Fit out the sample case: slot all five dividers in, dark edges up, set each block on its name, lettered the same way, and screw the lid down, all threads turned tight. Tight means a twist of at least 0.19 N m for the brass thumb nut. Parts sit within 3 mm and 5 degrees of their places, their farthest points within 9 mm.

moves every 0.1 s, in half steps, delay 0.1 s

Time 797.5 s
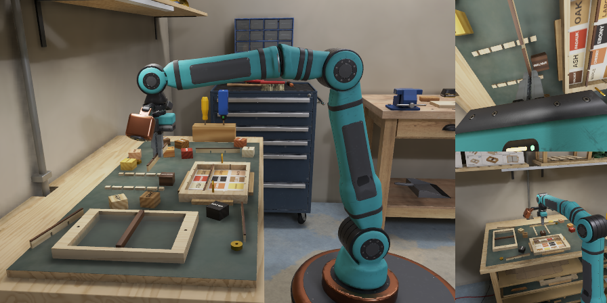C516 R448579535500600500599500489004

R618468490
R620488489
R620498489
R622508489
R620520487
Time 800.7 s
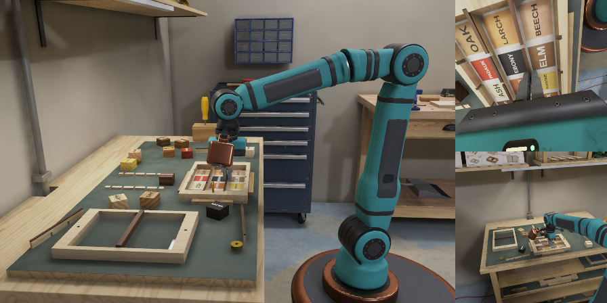C516 R496601530500600500599500489004

R502498502
R502488500
R502476500
R502464498
R503448493
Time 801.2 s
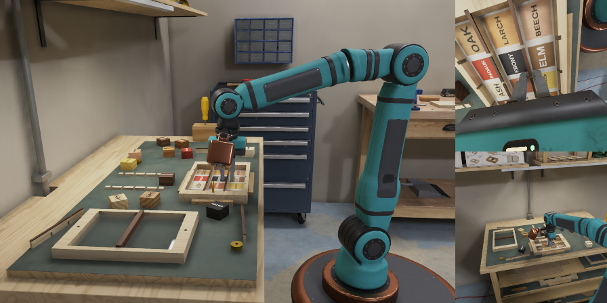C516 R496599530500600500599500489018

R505442483
R507454456500498500500
R513474424500496500500
R515492395500496500500
R518498380500496500504
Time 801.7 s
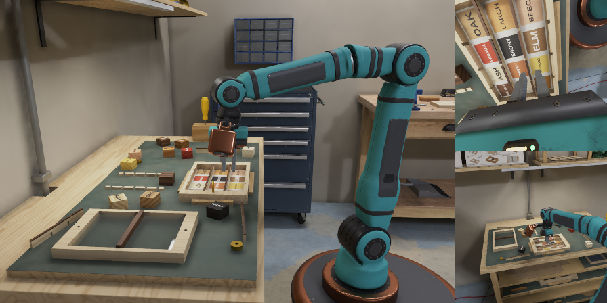C516 R497591518500600500600500491018

R519498374500496500500
R520498371498494500500
R520498369498494500500
R520500369498494500500
R520504369
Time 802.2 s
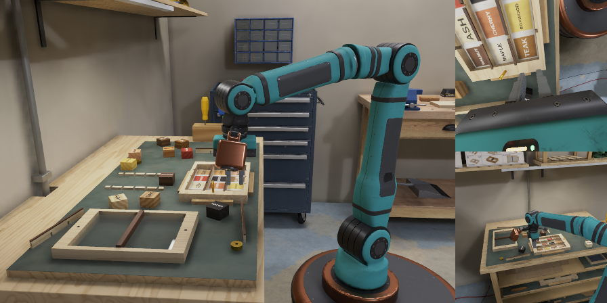C516 R501591493500600501600500494022

R519508374498496498500
R517512386498496498500
R515514405
R511514436498498500500
R507508466498498500500
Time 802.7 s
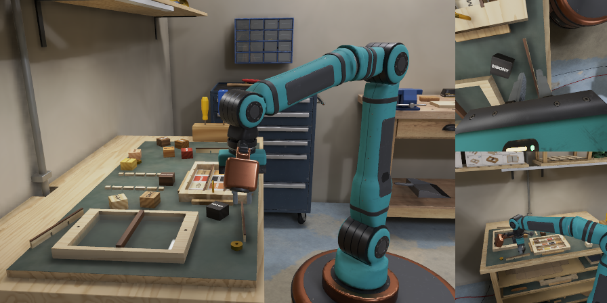C516 R504593467500600501600500497022

hold
hold
hold
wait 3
R500500502
hold
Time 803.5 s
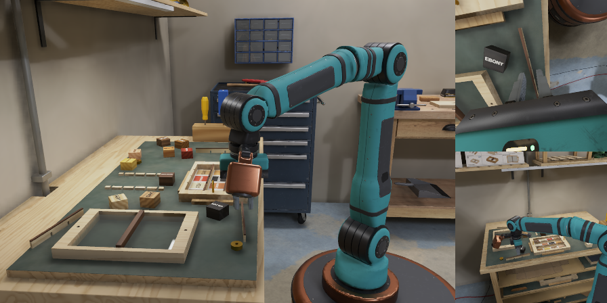C516 R504594465500600500600500498022

hold
hold
R503510504
R503524504
R503536504
R502536502
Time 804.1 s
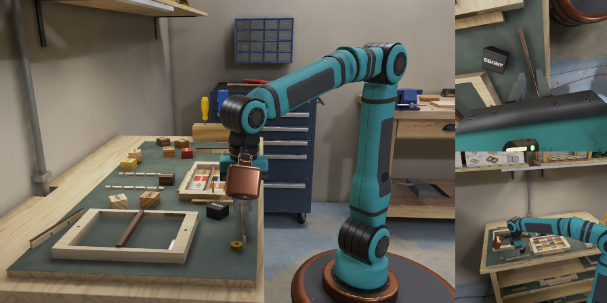C516 R504597466500600500600500497022

R502528502
R500518502
hold
R502502502
hold
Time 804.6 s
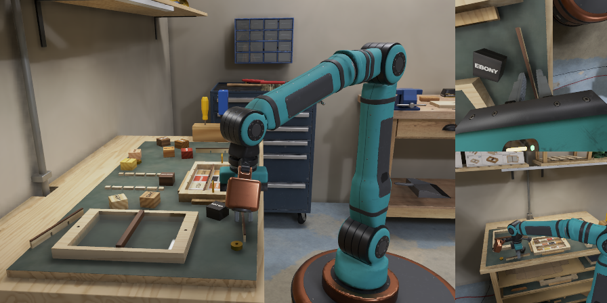C516 R504602466500600500600500497022

R502498502500500500478
hold
hold
R502496502
hold
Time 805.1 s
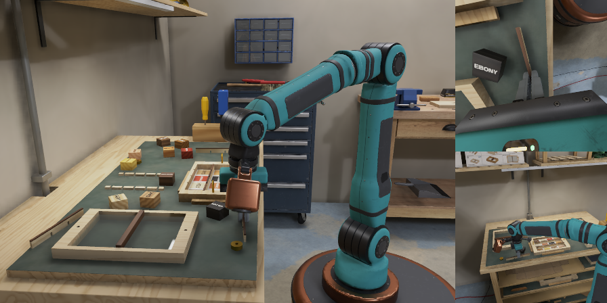C516 R504602466500600500600500497004

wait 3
R502480502
R500458502
R500428508500506500500
R496408521500518500500
R486398550500546500500
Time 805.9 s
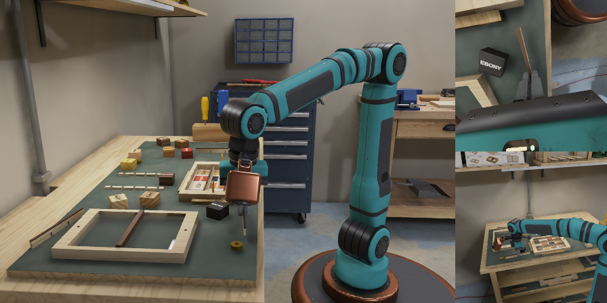C516 R504595466500600500600500496004

R476404581500574500500
R469434607500596500500
R466466620502608500500
R463494626502614502500
R461510629502618502500
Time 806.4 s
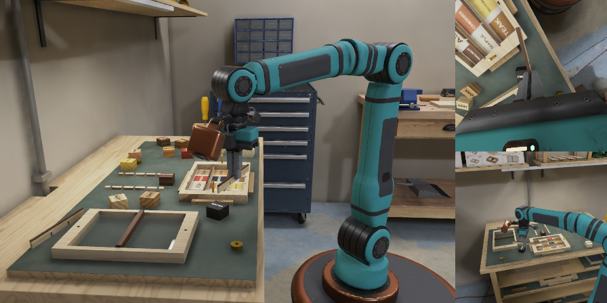C516 R498580485501600499579499438004

R461530629502618502500
R463548624502614500500
R468562609502600500500
R476562589502580502500
R485548556504550501500
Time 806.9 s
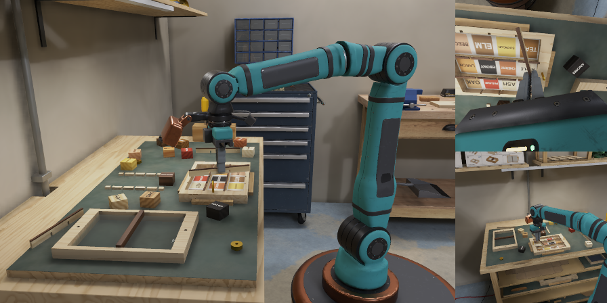C516 R490587509501600498512498401004

R494530530502526502500
hold
hold
hold
hold
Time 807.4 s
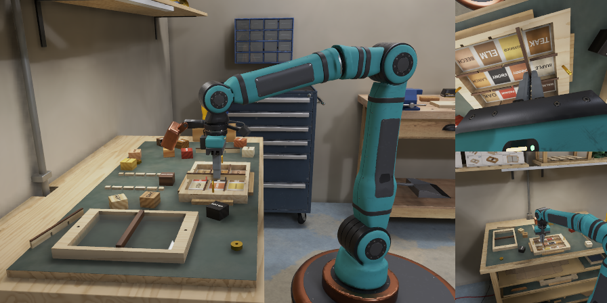C516 R488593517500600500489500401004

hold
R502504500
R502508500
R502512500
R500514500
R500518500
R500522500
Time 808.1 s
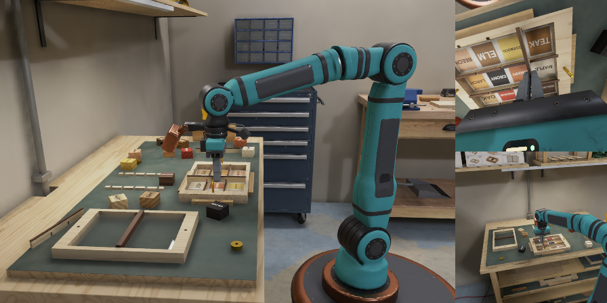C516 R488596516500600500489500401004

R502524502
R502526502
R502524502
R502520502
hold
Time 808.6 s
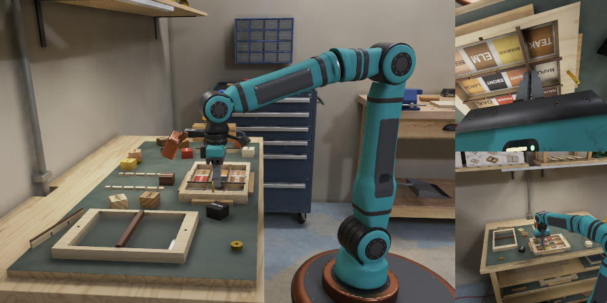C516 R488601516500600500489499401004

hold
R502504500502500500514
R502502500
R502500500
R502490502
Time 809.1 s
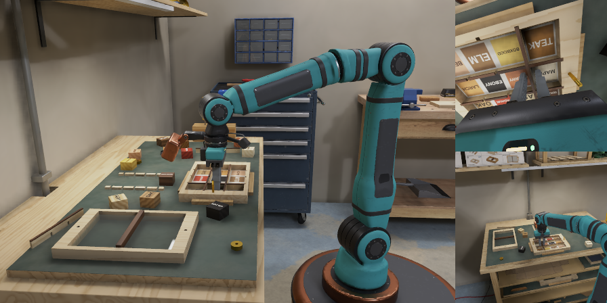C516 R488602516500600500489500401018

R502476502
R500464502
R498446498500498500500
R488438492500494500500
R465448479500484500500
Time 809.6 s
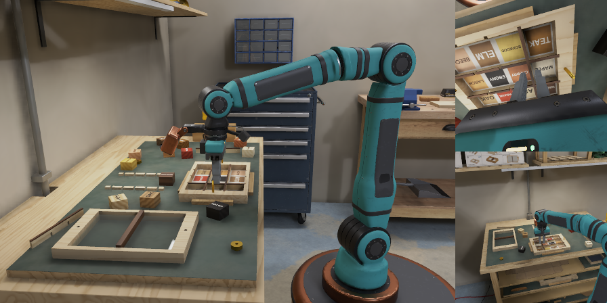C516 R487594516500600500490500400018

R439472464500476500500
R414492451500466500500
R400498441500460500504
R393498437498456500500
R390498435498454500500
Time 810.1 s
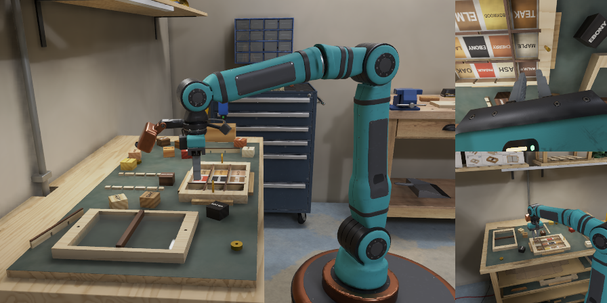C516 R469590506500600501515500401022

R390498435498454500500
R391498437500454500500
R391498437500454500500
R391498437498456500500
R391498437498456500500
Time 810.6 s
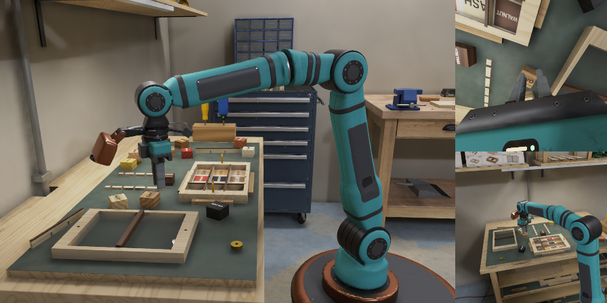C516 R444590491501600501549500413022

R391498437498456502500
R391498437498454502500
R391498437500454500500
R391498439500456500500
R391500437500456500500
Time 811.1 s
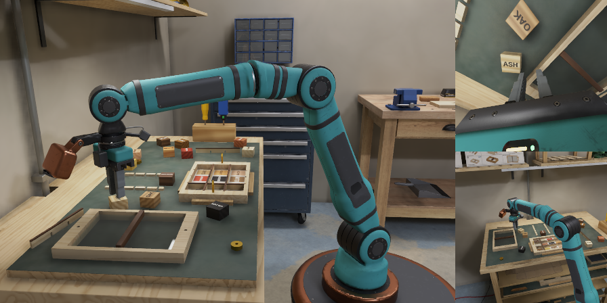C516 R420590477501600501576500434022

R391504437498456500500
R393508439498456500500
R405514446498460500500
R422516457500468502500
R449512472500478502500
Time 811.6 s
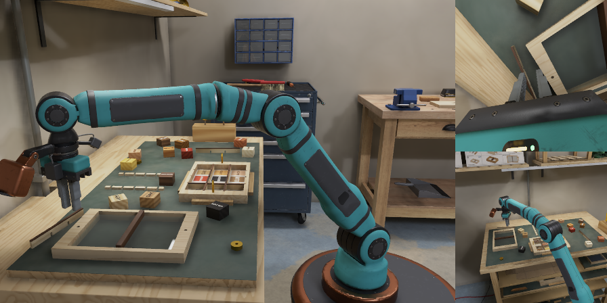C516 R397593464500600500592500461022

R475506487
R493500495
hold
hold
hold
hold
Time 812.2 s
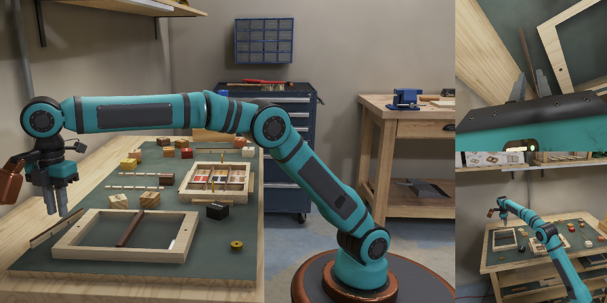C516 R394594462500600500594500466022

R501510504
R501524504
R501536504
R502536502
R502528502
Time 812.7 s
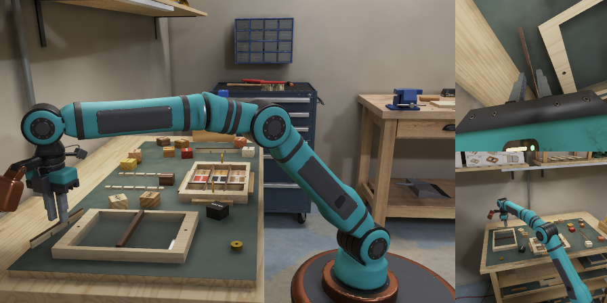C516 R394599462500600500594500466022

R502518502
hold
hold
hold
R502496502498498500478
hold
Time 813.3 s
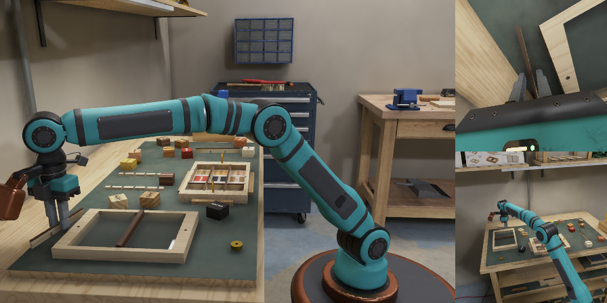C516 R394602462500600500594500466022

hold
R502496502500500500500
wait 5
R502494502
hold
hold
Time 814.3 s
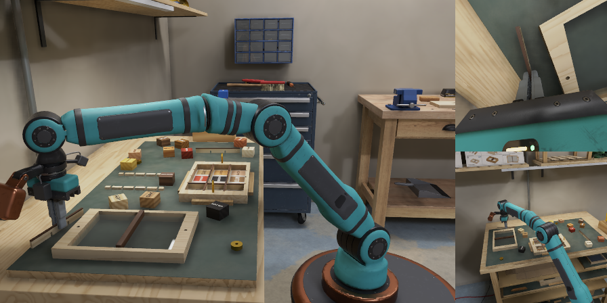C516 R394602462500600500594500466004

hold
R502482502
R505462503500502500500
R515436511500506500500
R531424522500512500500
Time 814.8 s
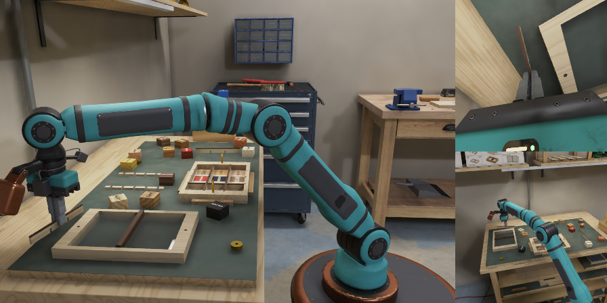C516 R394597463500600500594500465004

R556436542500520500500
R582462559500530500500
R599484571500538500500
R608494578500542500500
R610496579500544500500
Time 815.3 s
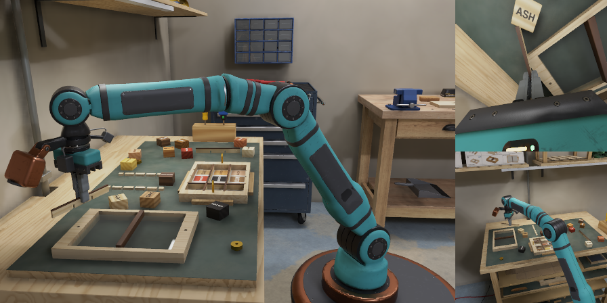C516 R408589473500600500585500448004

R610498579500544500500
R610496579500544500500
R610496579500542500500
R612496579500542500500
R610496579500542500500
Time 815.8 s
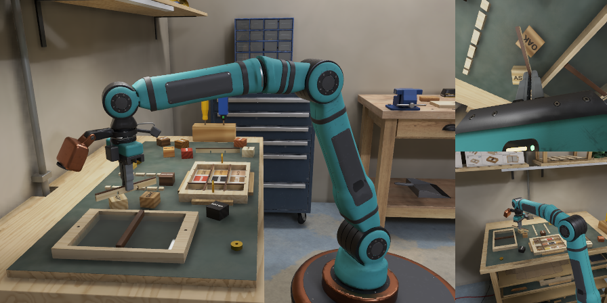C516 R432590490500600499563500423004

R610496579502544500500
R610496579502544500500
R610496579502544500500
R611496581500542500500
R610496579500542500500
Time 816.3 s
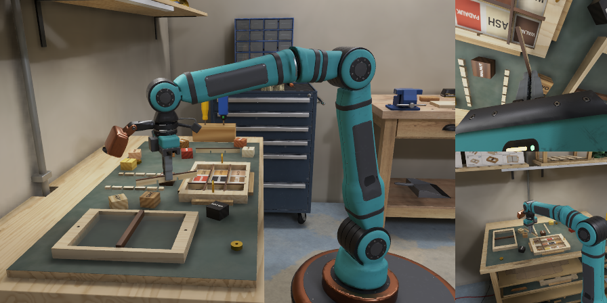C516 R459589509500600500531500405004

R610498579500542500500
R610502579500544500500
R608508578502542498500
R598514569502538498500
R582516559502532500500
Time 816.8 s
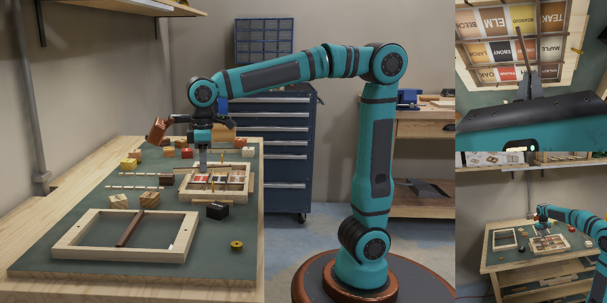C516 R480590524500600499502499400004

R555514540500522500500
R531508522500512500500
hold
hold
hold
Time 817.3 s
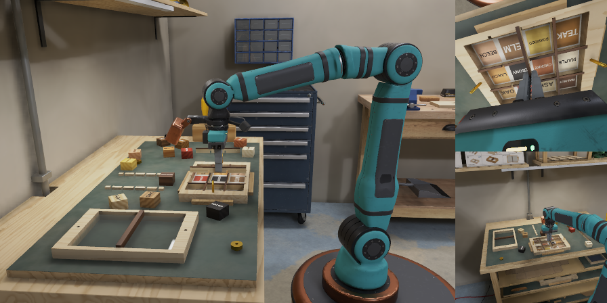C516 R489593531500600500489500401004

hold
hold
R502498500
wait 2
R502502500
R502508500
R502514500
R502516500
R502518500
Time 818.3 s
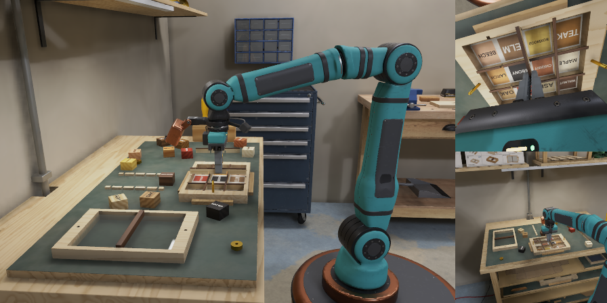C516 R489595530500600500489500401004

R502520500
R502524500
R502526500
R502524500
R502520500
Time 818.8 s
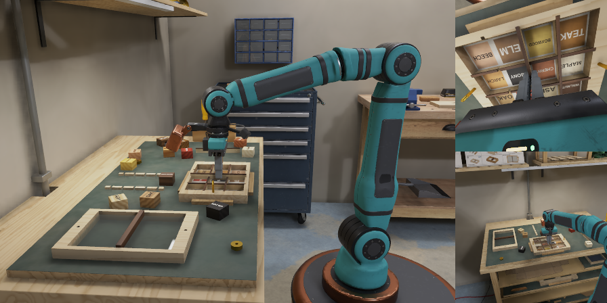C516 R489600530500600500489500401004

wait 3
R502504500500500500514
R502500500
hold
R502496500
R502484500
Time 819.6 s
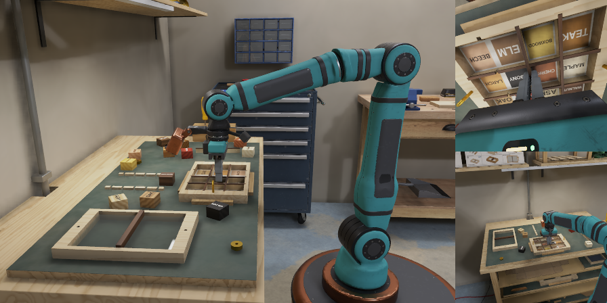C516 R489601530500600500489500401018

R500466502
R502440508
R502422520
R502422547
R502440577
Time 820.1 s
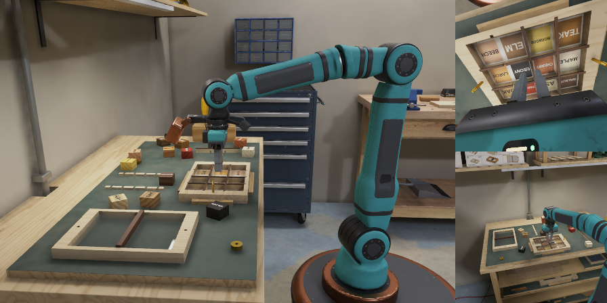C516 R489589533500600500489500401018

R501466604500498500500
R502484616500498500504
R503494622
R501498624502498500500
R502500626
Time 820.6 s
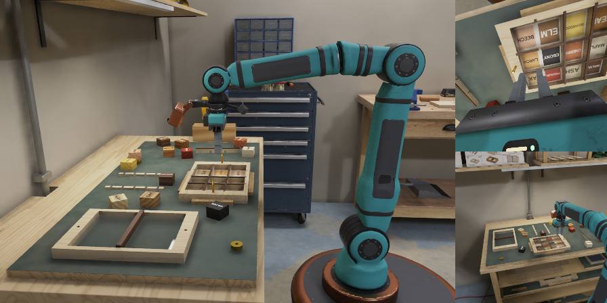C516 R489585555500600499490499400022

R502500626
R502500626502498502500
R502502626
R502510626
R501518624502498500500
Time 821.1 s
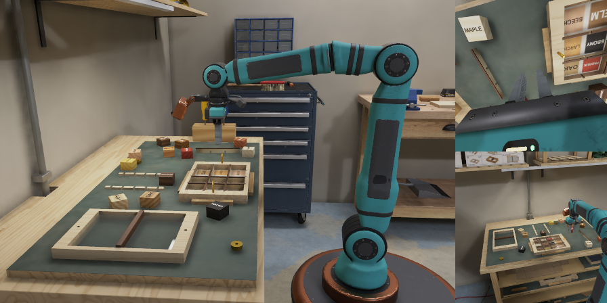C516 R489586585500600499491499400022

R501526624
R500532618502498500500
R501534602
R502530579502498500500
R502520549
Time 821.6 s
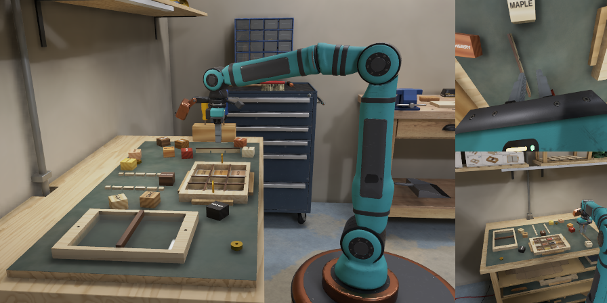C516 R490592609500600499493499400022

R501512524
hold
hold
R502498498500500500500
hold
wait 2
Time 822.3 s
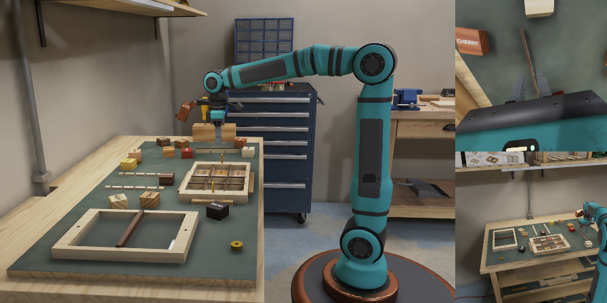C516 R489594612500600500493500400022

hold
R502498498
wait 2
R502510498
R502524498
R502536498
R502538498
R502530498
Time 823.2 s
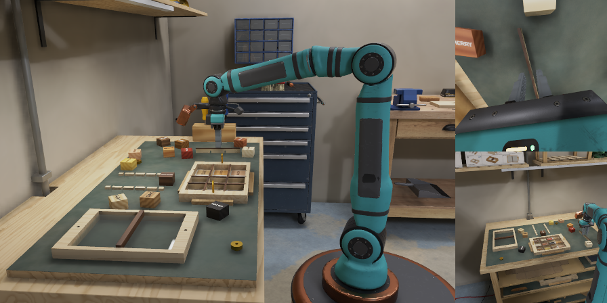C516 R489599612500600500493500400022

R502518500
R502508500
hold
hold
R502498498500500500478
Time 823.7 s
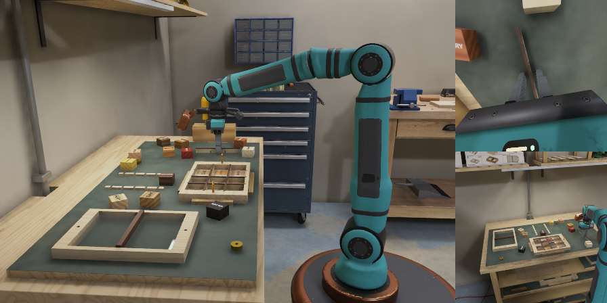C516 R489602612500600500493500400022

hold
hold
hold
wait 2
R502484500
R502466498
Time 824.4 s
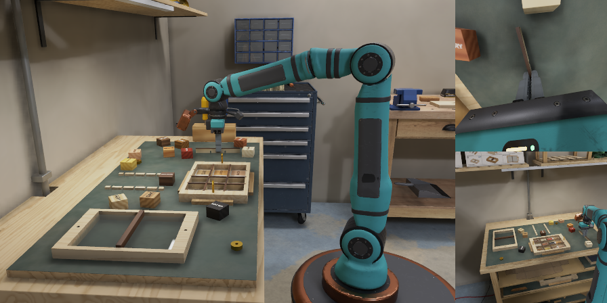C516 R489602612500600500493500400004

R501438496
R501418487
R503404465
R503406436
R505424407
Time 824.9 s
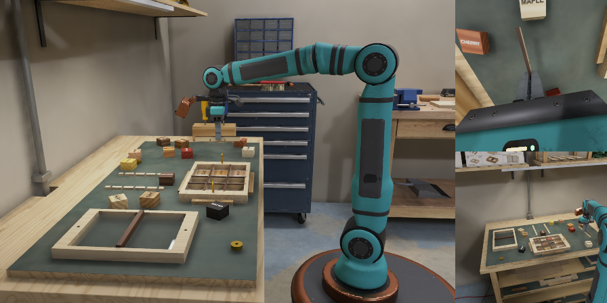C516 R489586607500600500493500400004

R505446389500502500500
R505474378
R504488374
R504500372498502500500
R506508372
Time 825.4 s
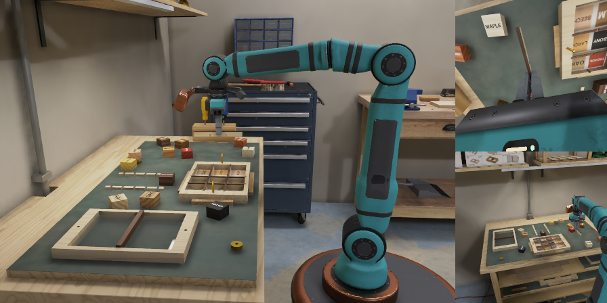C516 R490579584500600501492501400004

R506522372498504500500
R506536374
R505546376
R506552382498502500500
R504550401
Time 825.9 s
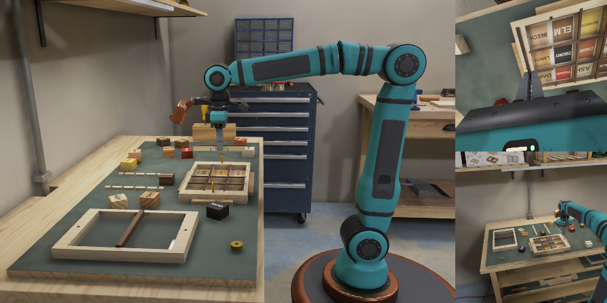C516 R491585557500600500490501400004

R503546426
R503534454
R502520479
R503508493500502502500
hold
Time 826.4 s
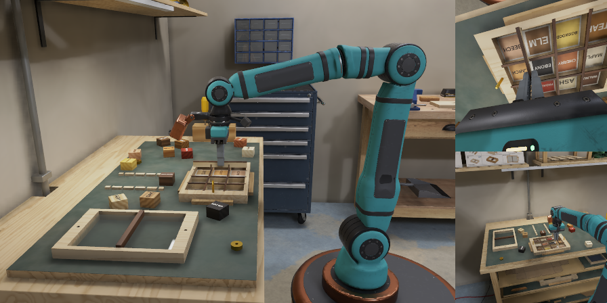C516 R491593544500600500490500401004

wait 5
R500498502
hold
hold
hold
R502502502
R504506501
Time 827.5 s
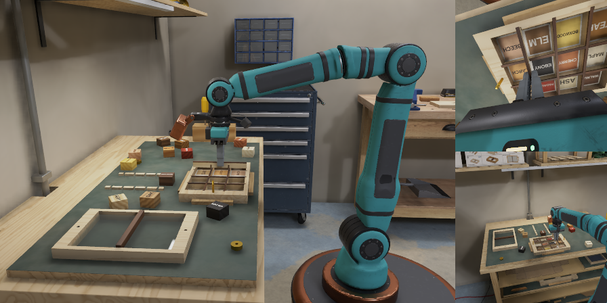C516 R491594545500600500489500401004

R504512501
R502514500
R502518500
R500522500
R502524500
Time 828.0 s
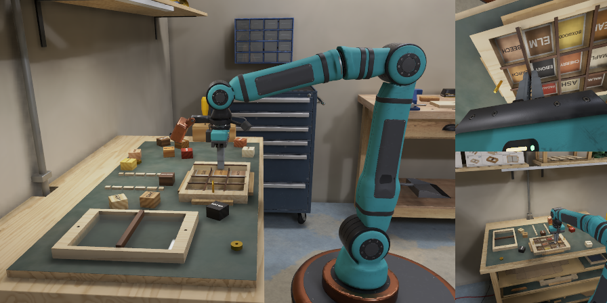C516 R491597545500600500489500401004

R502526500
R502524500
R502520500
hold
hold
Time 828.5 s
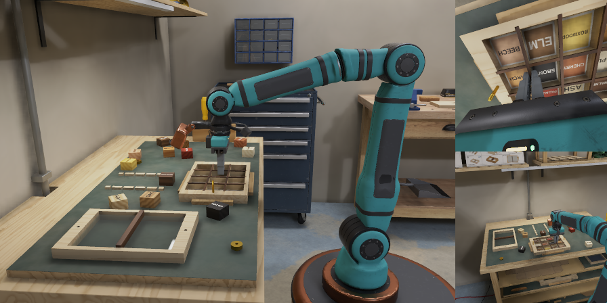C516 R491601545500600500489500401004

R502506502500500500514
R502502502
R502500502
R502488500
R504474499
